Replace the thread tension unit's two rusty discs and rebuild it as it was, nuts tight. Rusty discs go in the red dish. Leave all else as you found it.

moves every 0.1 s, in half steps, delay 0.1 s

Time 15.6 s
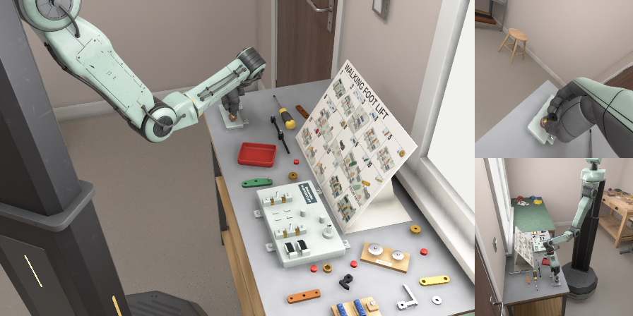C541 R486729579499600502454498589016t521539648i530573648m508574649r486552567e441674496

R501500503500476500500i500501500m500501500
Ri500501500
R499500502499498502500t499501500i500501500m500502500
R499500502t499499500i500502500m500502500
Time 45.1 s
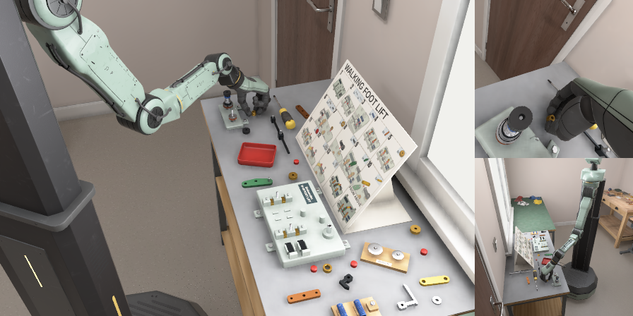C541 R504741591502600501588497548020t520536649i531575650m508575650r486549574e431675501

R500468500t500495500r500499505
R500450500t500501500
R500440500t500502500i500501500m501501500
R491440494t500499500i500504500m501505500r500500501
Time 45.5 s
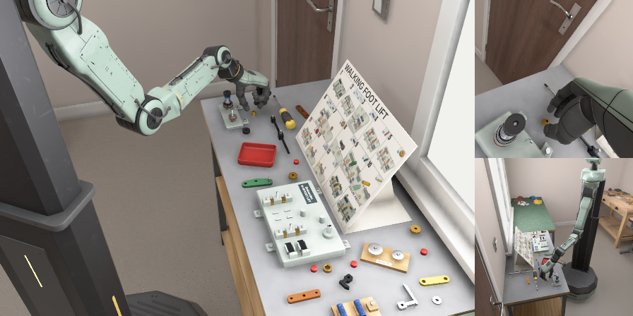C541 R504731591502600501588497548024t520534649i531577650m508576650r486548579e431676500

R482444486t500496500i500506500m500506500
R458464470m500505500
R435486453
R428506448
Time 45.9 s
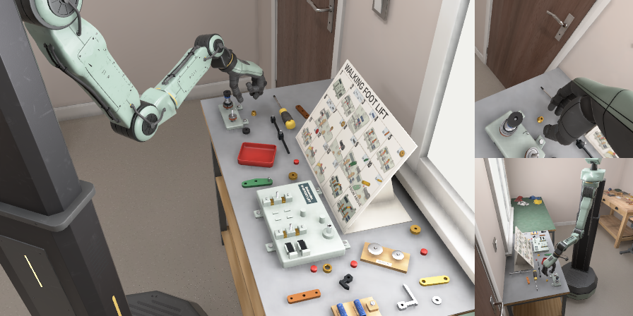C541 R495723585503600501588497548033t519530649i531582650m508582650r486549579e425679493

R439518454
R460530471
R485536490
R498526499
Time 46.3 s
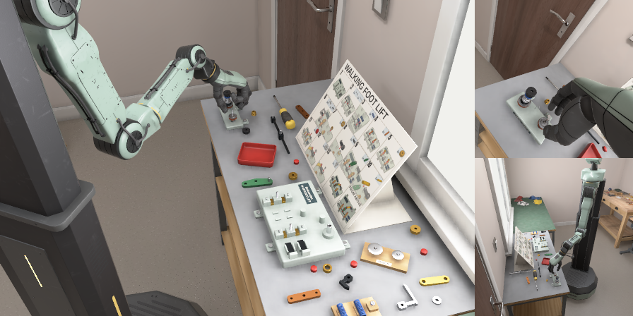C541 R486728579503600501588497548034t519530649i531583650m508583650r486549579e418682485

hold
hold
hold
R500500500
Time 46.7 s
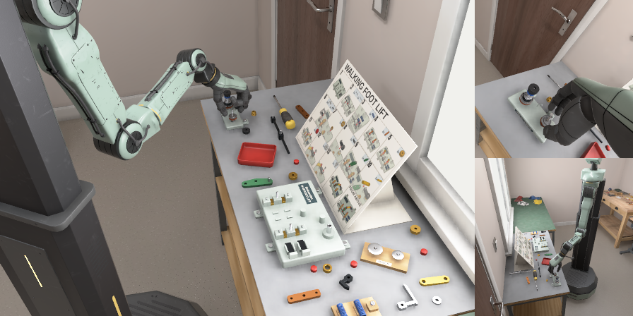C541 R486729578502600501588497548034t519530649i531583650m508583650r486549579e418682485

hold
hold
hold
R499512502
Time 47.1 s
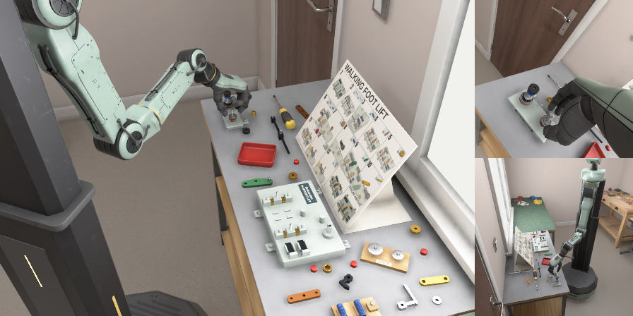C541 R486729579502600501588497548034t519530649i531583650m508583650r486549579e418682485

R499524504t500503500i500497500m500498500
R499528502t500504500i500498500m500499500
R499524502t500507499i499497499m500498499r500500497
R500516500t500501500i500499500m500499500r500500501
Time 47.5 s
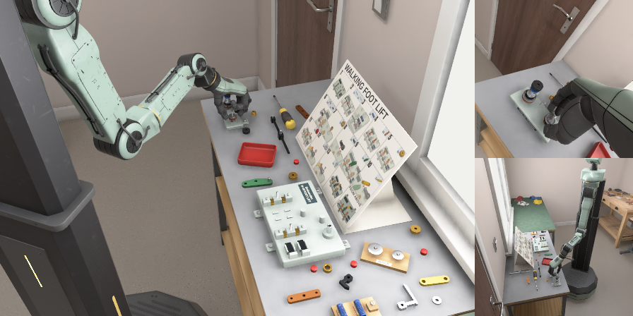C541 R486735579502600501588498548028t520534649i531580650m508581650r486549579e418682485

Rt500499500m500498500r500500501
hold
Rt500501500i500498500
Rt500505500i500495500m500496500
Ri500494500m500496500
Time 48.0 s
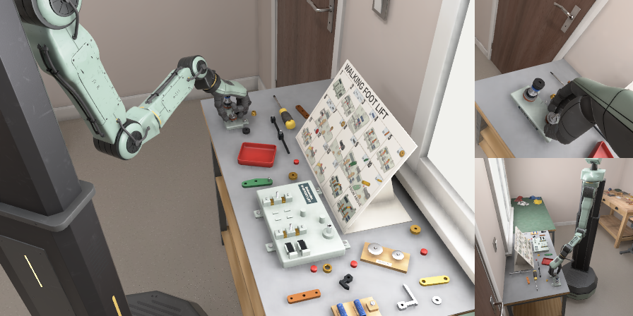C541 R486735579502600501588497548026t519534649i531579650m508579650r486549580e418682485

Rt500504500i500494500m500495500
Rt500501500i500498500m500499500
Rt501506498i499498499m500499499r500500498
Rr500500496
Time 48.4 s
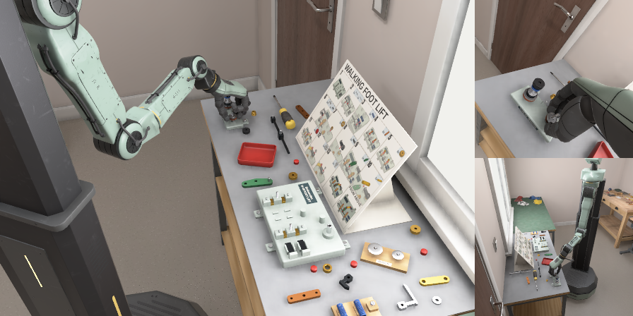C541 R486735579502600501588497548021t519535649i531575651m508576650r486549580e418682485

Rt501508498i499496499m500497499
Rt500506499r500500496
hold
Rr500500497
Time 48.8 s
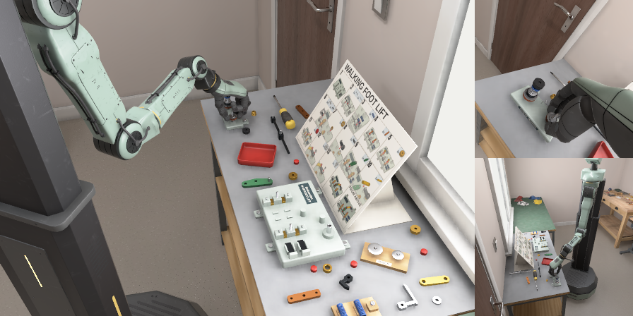C541 R486735579502600501588497548020t519537649i531575650m508576650r486549575e418682485

R500496500
R500484500r500501498
R500468500
R500452500
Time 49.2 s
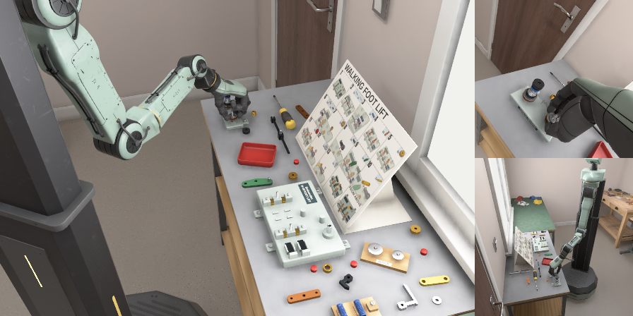C541 R486733579502600501588497548020t519536649i531575650m508576650r486549572e418682485

R504448495
R516458481
R530472462
R542490448
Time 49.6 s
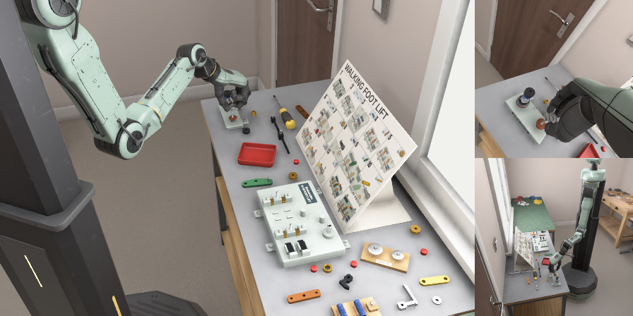C541 R488723576503600501588497548020t519536649i531575650m508576650r486550572e419683484

R546508443
R531530459
R514546480
R505546493
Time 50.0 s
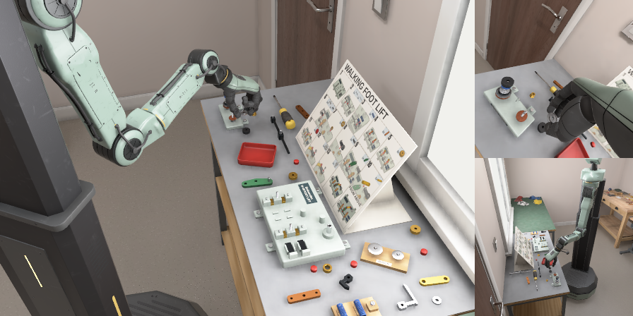C541 R496727566502600501588498548020t519536649i531575650m508576650r486550572e419683480

R501534498
R500516500
hold
hold
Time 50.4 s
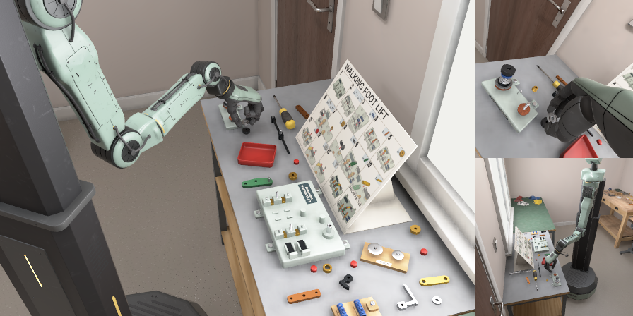C541 R496733566502600501588497548020t519536649i531575650m508576650r486550572e418683479

hold
hold
R500510500
R503520499
R503524499t502507499r500501499
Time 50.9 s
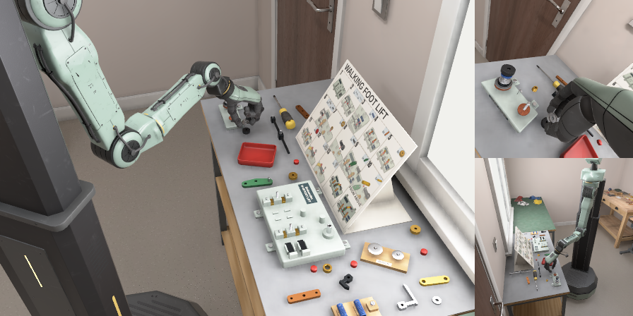C541 R496734566502600501588498548020t519536649i531575650m508576650r486550572e418683479

R502524501t501505499i500497499
R500520500t500502500i500499500m500499500r500499500
R500512500t499500500i500501500m500501500r500499501
Rt500499500
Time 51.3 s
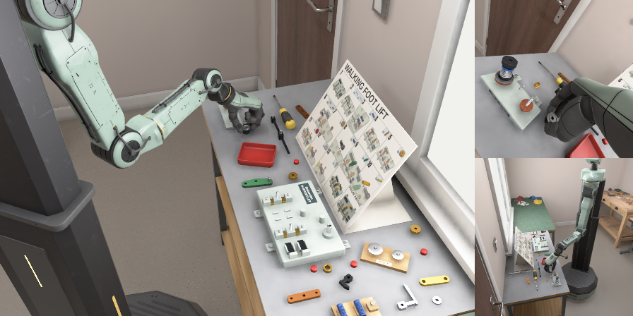C541 R497739566502600501588497548021t519536649i531575651m508576650r486550571e418683479

Ri500501500m500501500
Rt500499500i500501500m500501500
Rt500497500i500503500m500504500
Rt500494500i500507500m500506500r500500502
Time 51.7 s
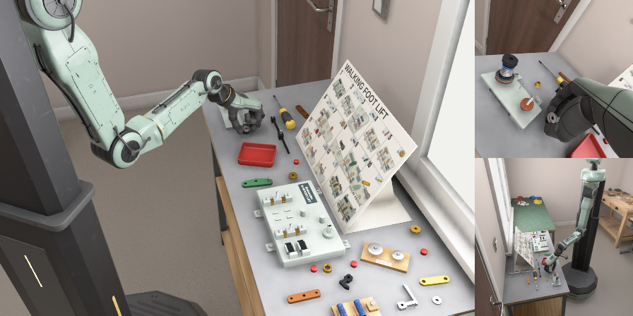C541 R497739566502600501588497548024t519535649i531577651m508578650r486549572e418684479

R500496500r500499505
R500482500m500502500r500499506
R500466500t500499500
R500450500r500500503
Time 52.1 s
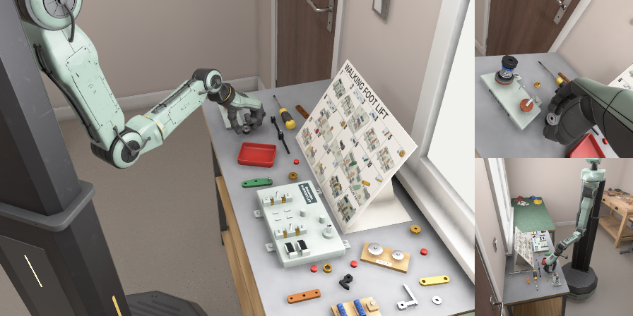C541 R497737566502600501588497548035t519529649i531583651m508583650r487548577e418683479

R499442502
R492444510i500499499
R480454522
R463474544
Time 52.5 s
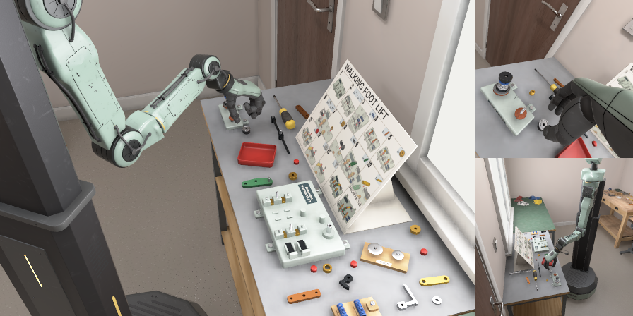C541 R496725567503600501588497548035t519529649i531583650m508583650r486548579e419683481

R451496558
R457520550
R470536531
R488538515502500501500
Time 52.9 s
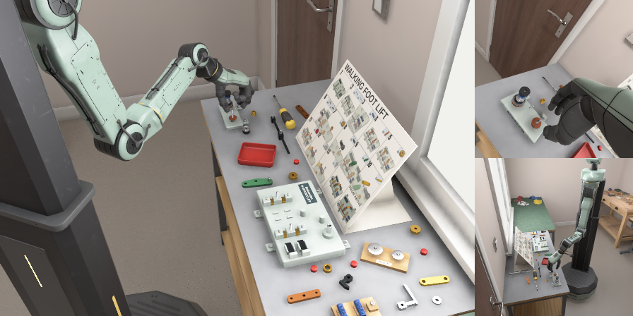C541 R487726578503600501588497548035t519529649i531582650m508583650r486548579e418682485

R499530504
R501516498
hold
hold
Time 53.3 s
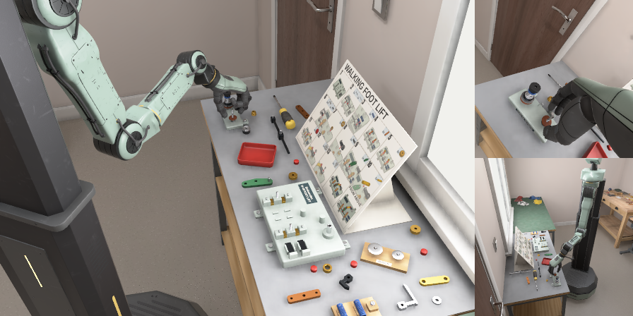C541 R486731579502600501588497548035t519529649i531582650m508583650r486548579e418683485

hold
hold
R499514502
R500526504t501504499i500499500m500498500
R501528503i499500500m500499500
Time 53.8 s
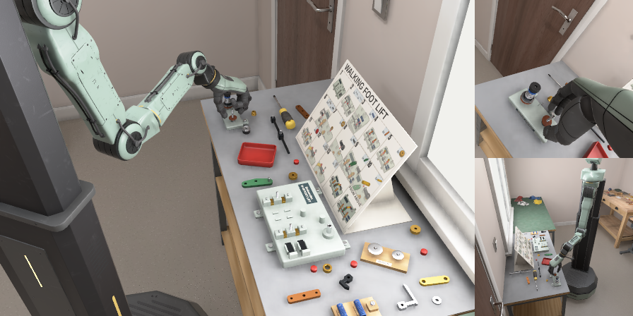C541 R486733579502600501588497548035t519529649i531582650m508583650r486548579e418682485

R500524500t501507499i499498500m500498499r500500498
Rt500501500i500498500m500498500r500500501
R498504499t500501500i500499500m500498500r501500500
Rt500498500m500500501r500500501
